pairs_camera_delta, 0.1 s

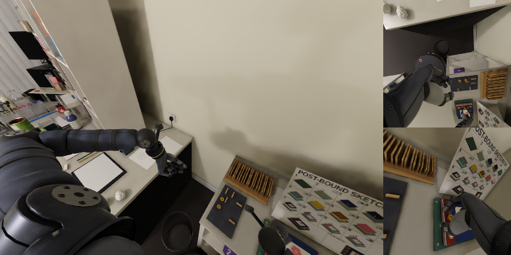R 338 470 571, 0 77 64, 90 -28 34, 29, tips 15 25 125, 24 69 126, 6 69 125, -10 41 65, -22 40 59. L -42 181 572, 87 44 24, 48 -64 -60, 17, tips 15 -31 125, 24 -62 126, 6 -63 125, -10 -40 66, -21 -39 60. Base. Camera 809, 0 -77 -64

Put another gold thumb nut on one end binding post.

R: position x=-25 y=-11 z=+13 rotation rx=+0.0 ry=-15.0 rz=-12.5 grip=+2 thumb thumb_x=+0 thumb_y=-1 thumb_z=+0 index index_x=+0 index_y=+1 index_z=+0 middle middle_x=+0 middle_y=+1 middle_z=+0 ring ring_x=+0 ring_y=+0 ring_z=+1 little little_x=+1 little_y=-1 little_z=+1 | L: position x=+0 y=+0 z=+0 grip=-1 thumb thumb_x=+1 thumb_y=-1 thumb_z=-1 index index_x=+0 index_y=+0 index_z=+0 middle middle_x=+0 middle_y=+0 middle_z=+0 ring ring_x=+0 ring_y=+0 ring_z=+0 little little_x=+0 little_y=+0 little_z=+0
